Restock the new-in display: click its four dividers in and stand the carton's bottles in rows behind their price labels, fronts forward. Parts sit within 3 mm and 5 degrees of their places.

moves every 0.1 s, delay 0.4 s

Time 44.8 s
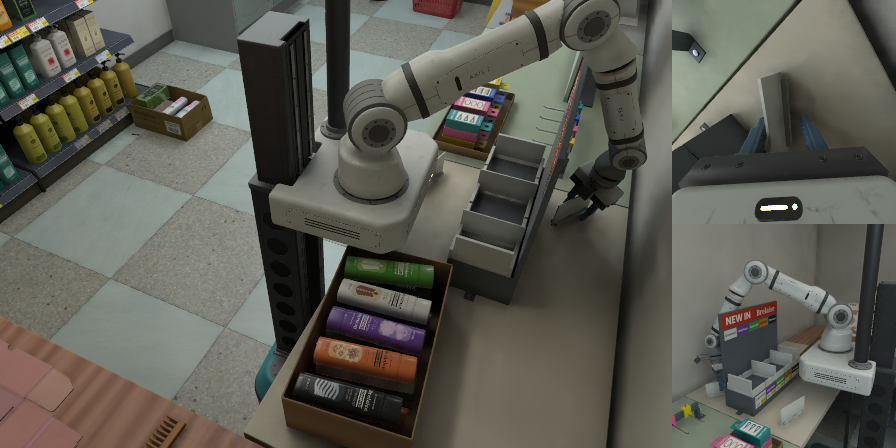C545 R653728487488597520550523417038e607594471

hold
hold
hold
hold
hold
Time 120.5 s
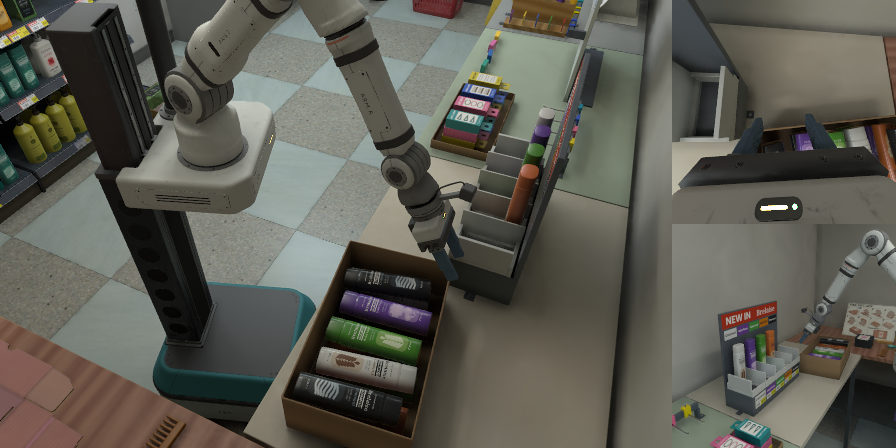C545 R553690402541587471465486407060e482566451

R458501456505500516500
R458501457505501516500
R457502458505501516500
R457503459505500516500
R460505463505500514500
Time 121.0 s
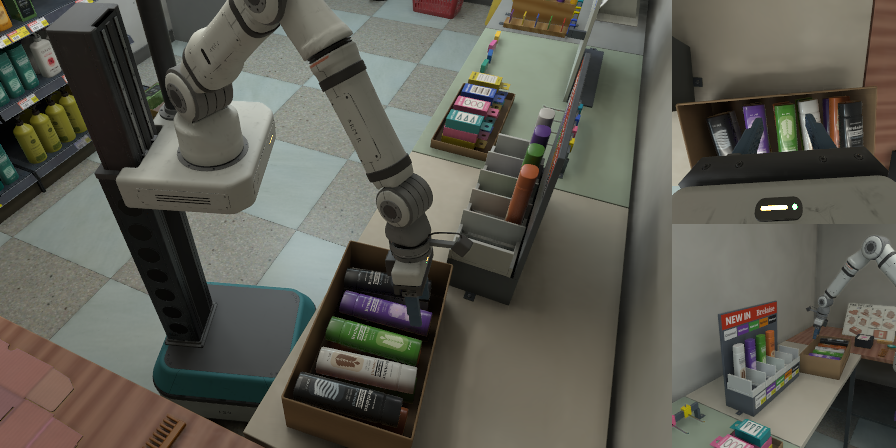C545 R532691378513597480469485406060e477571437

R465508469504501512500
R475510478503501509500
R484510486501500506500
R493506494
R498503499500500501500
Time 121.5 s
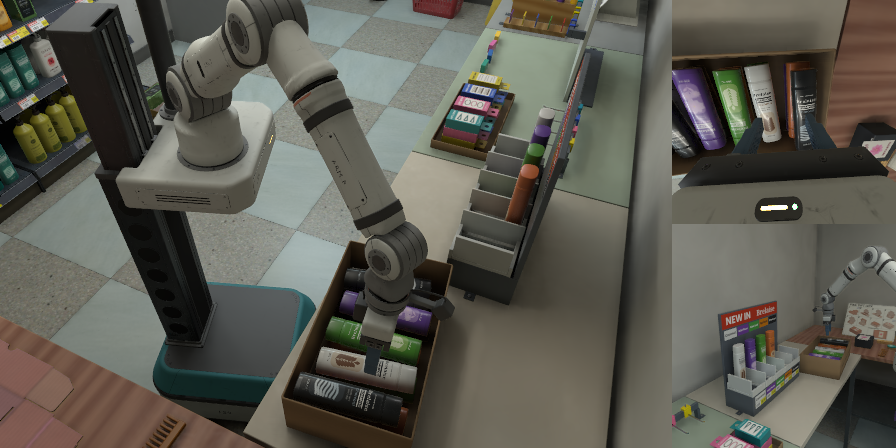C545 R511693357487599489472486405060e475582424

R500500500
hold
hold
hold
R500502499
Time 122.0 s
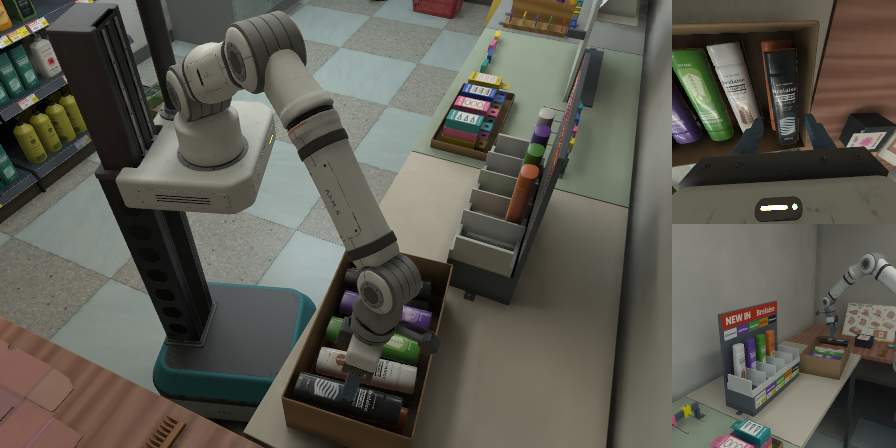C545 R505696352479597491473486405060e475586421

R500505498
R499510497
R498514496
R498516496
R499515497
R500513498
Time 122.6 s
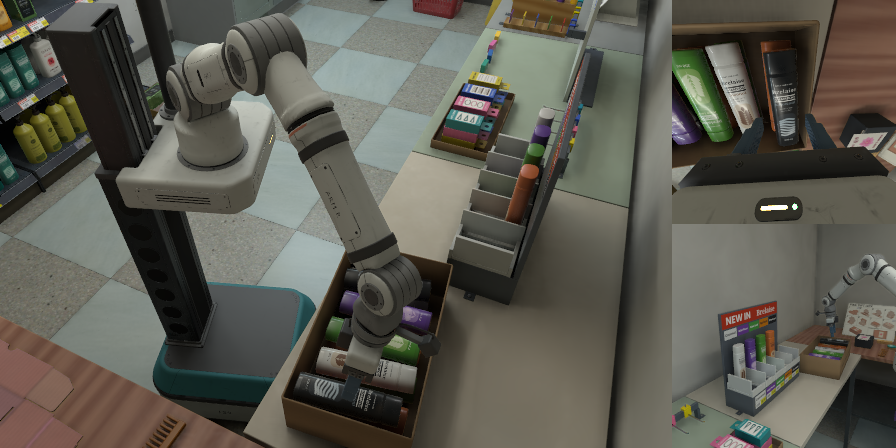C545 R505698352480597491473486405060e475588420

R500511499
R500510500
R500510500
R500510501
R500509500
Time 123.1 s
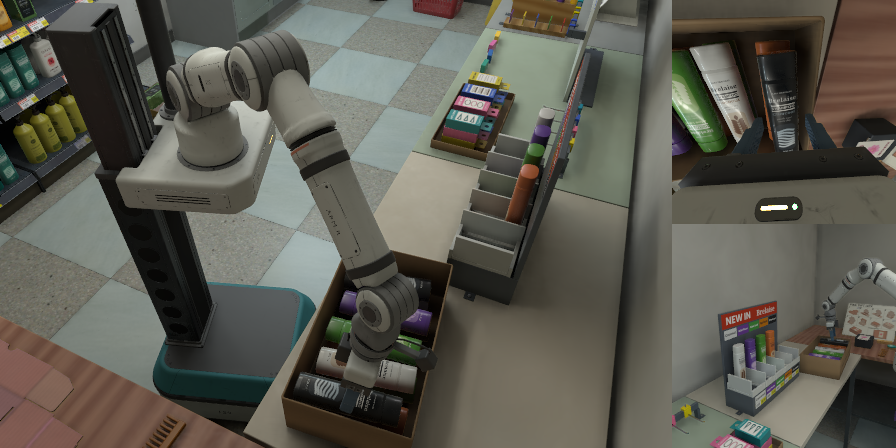C545 R505705350479597491473486405060e476592417

R500508500
R500507500
R500506500
R500504500500500500484
hold
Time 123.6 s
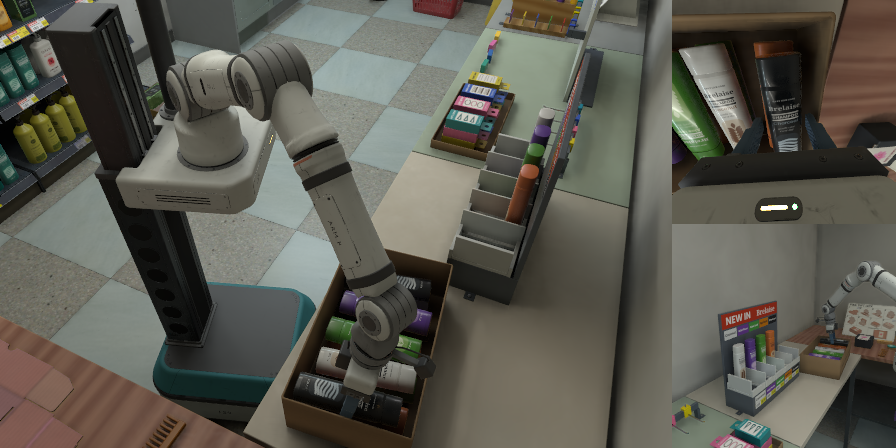C545 R505710350479597491473486405060e477595416

R499501500
hold
hold
hold
R500498501500500500493
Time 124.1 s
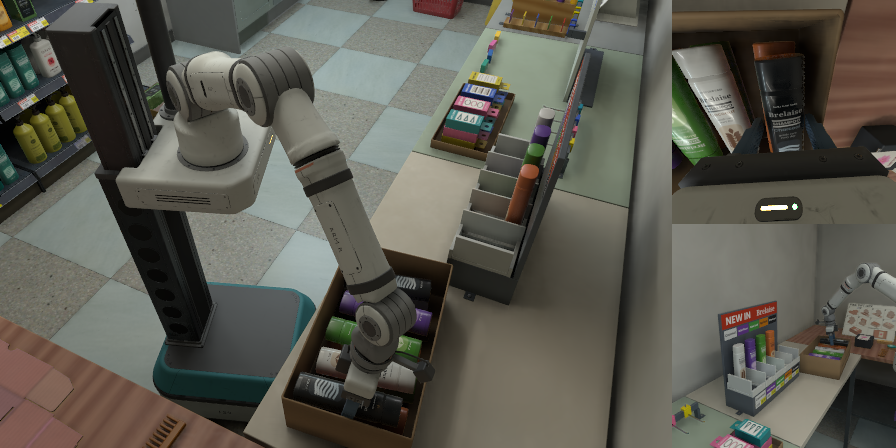C545 R505712350480597491473486405052e477597416

R501494501
R502484501
R504474502
R509466506499500498500
R514462510498500496500
R520464516496501492500
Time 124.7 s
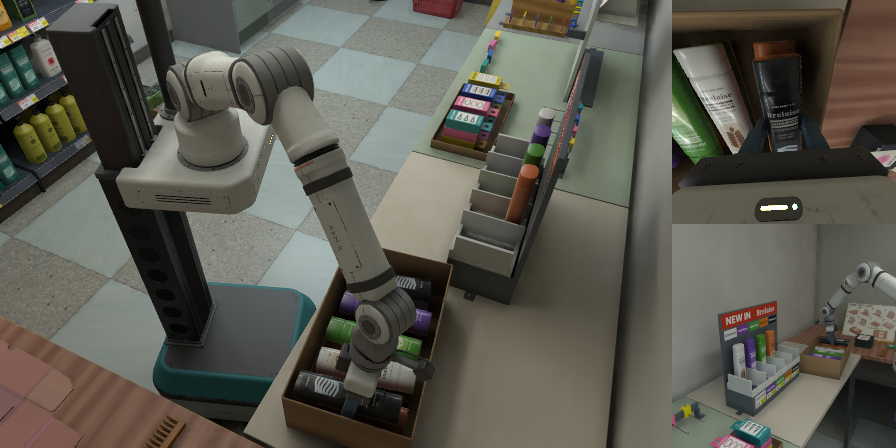C545 R505710350480597491473486405049e477595416

R525469522495501489500
R530476529494501486500
R532482534493501484500
R534486537492501482500
R534488538493501481500
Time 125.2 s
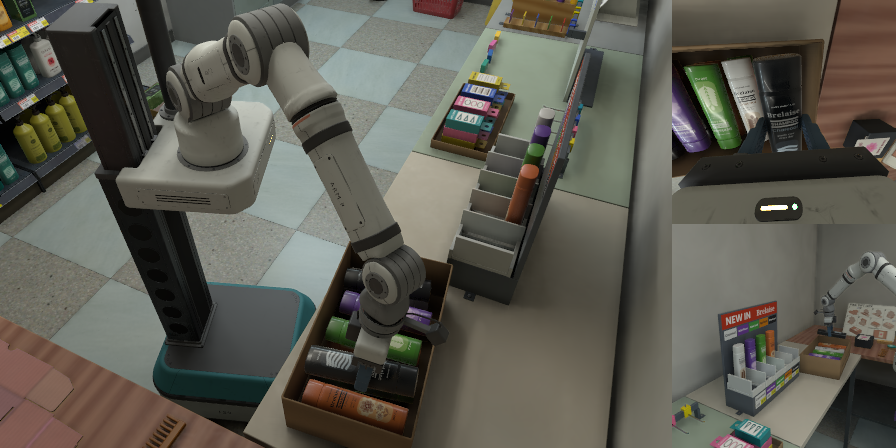C545 R513693357490599486470484406049e475581426

R533489539493501482500
R531489540493502482500
R530489541493502481500
R529490541493502481500
R527491541493502482500
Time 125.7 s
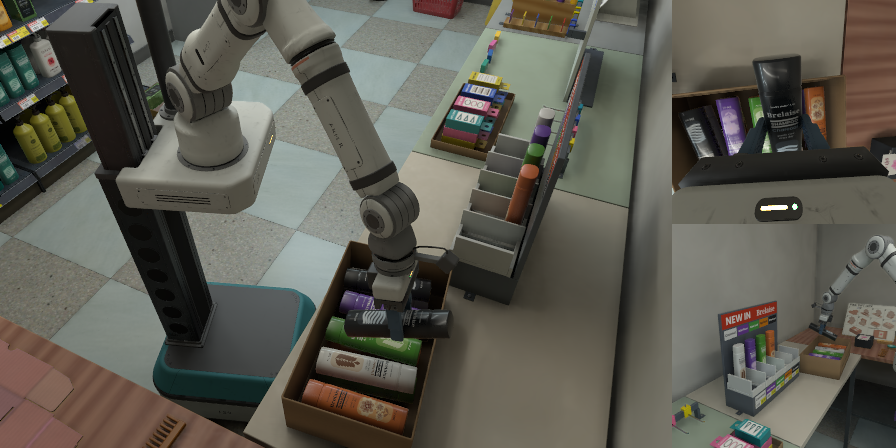C545 R530686375520594473463482409049e473566441

R526491542493502482500
R525490543493502481500
R522490543494502481500
R520491543494502481500
R518492542494502481500
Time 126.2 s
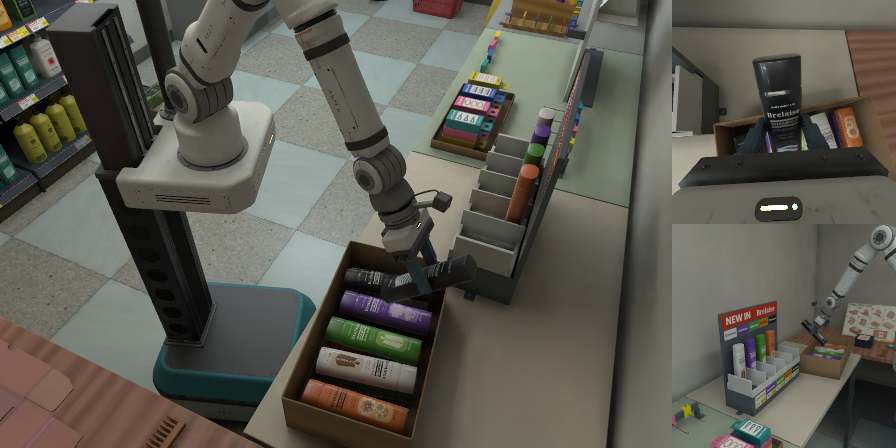C545 R545681396547579461454484412049e474560453

R516493542493502482500
R514494542493501482500
R512496543493501481500
R510498543493500481500
R509500541493500483500
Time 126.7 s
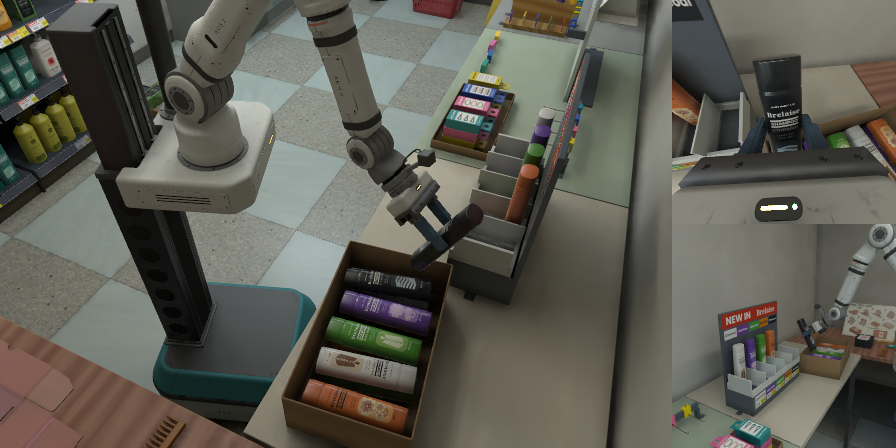C545 R555677419568554451447492416049e482560464

R508501536493499485500
R506502528494499488500
R504502520496499492500
R502501511498500496500
R501500504499500498500
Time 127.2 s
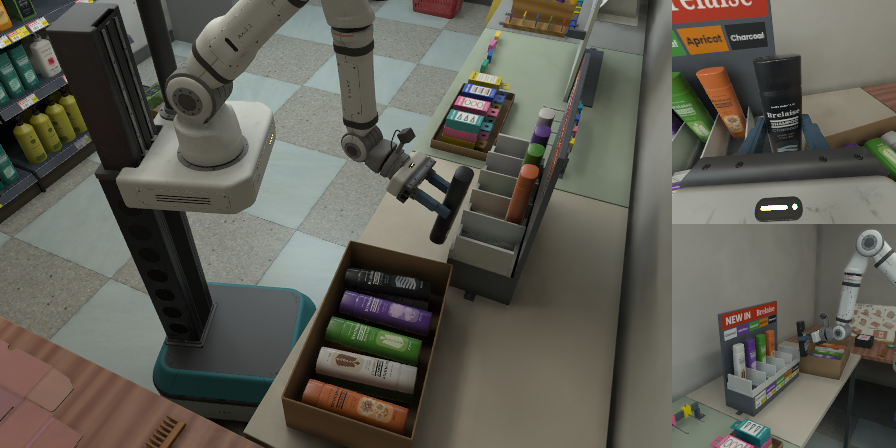C545 R560677440581525446445499417049e497570475

R500500500
hold
hold
hold
hold
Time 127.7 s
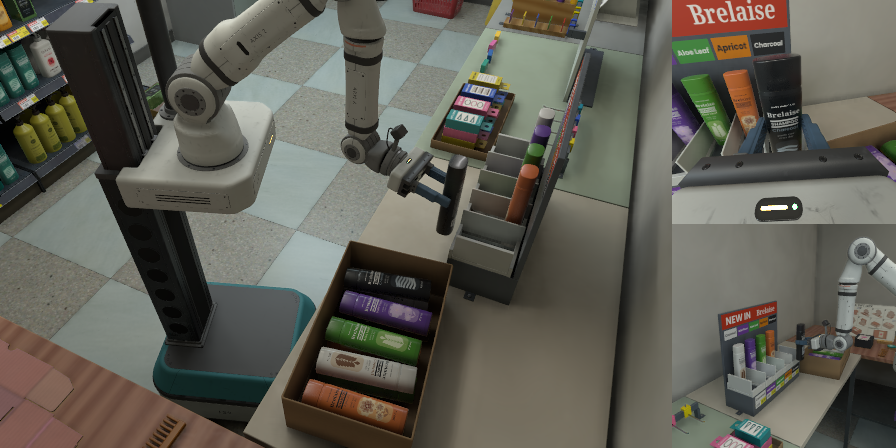C545 R561678446583517446445500416049e503576479

R505499498
R512499495
R522500490
R530500486
R534501484
R534503484
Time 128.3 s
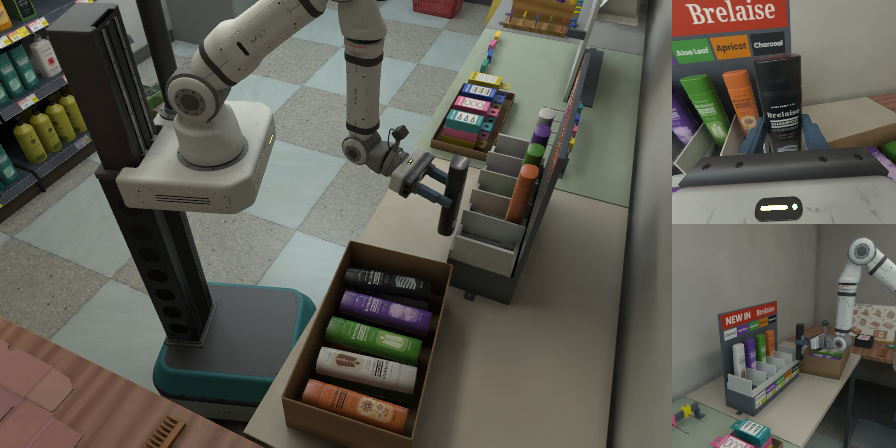C545 R563678445583517446445500416049e503576479

R530505485
R527507487
R525508489
R523508490
R518509491
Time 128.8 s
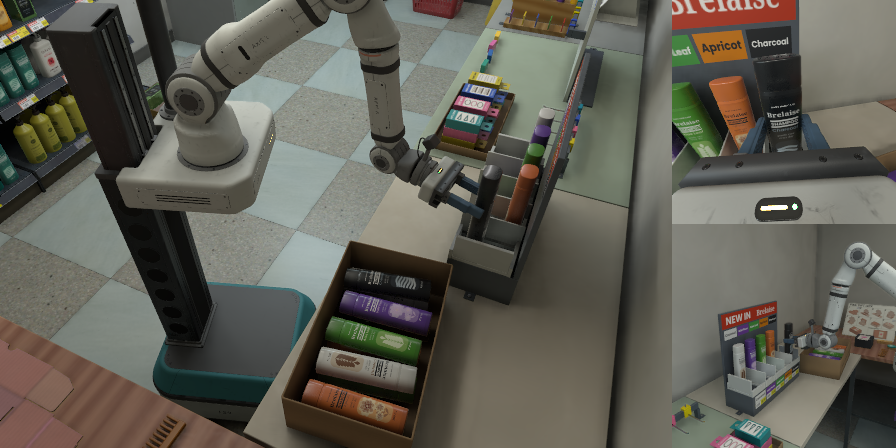C545 R580679437582517446445500416049e506580475

R512509493
R506508496
R503507499
R500506500
R500503500500500500511
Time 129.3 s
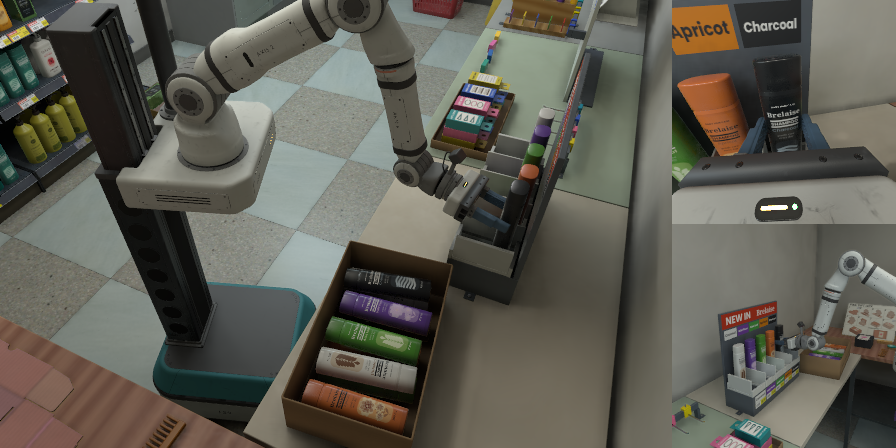C545 R590684432583517446445499416049e510587472

R500501500
hold
hold
hold
hold
